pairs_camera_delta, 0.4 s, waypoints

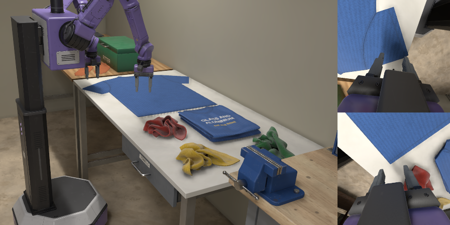R -128 -117 1913, -5 93 37, 100 3 5, 54. L -461 -217 2286, -5 93 37, -88 14 -46, 54. Base. Camera 1546, 5 -93 -37

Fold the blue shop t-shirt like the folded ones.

R: position x=-5 y=+50 z=+18 rotation rx=+0.7 ry=-15.5 rz=-6.0 grip=-8 | L: position x=-8 y=+15 z=+2 rotation rx=+0.0 ry=+0.1 rz=+0.0 grip=-7
